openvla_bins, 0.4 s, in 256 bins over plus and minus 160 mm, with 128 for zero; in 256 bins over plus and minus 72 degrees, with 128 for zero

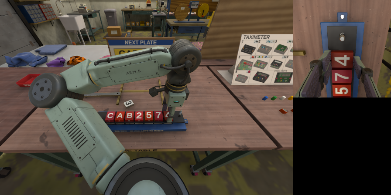R 94 68 433, 0 70 71, 1 71 -70, 45. Base. Head 0 45. Camera 420, 0 -71 -71

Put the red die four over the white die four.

128 128 128 128 128 128 120 128 128 128 128 128
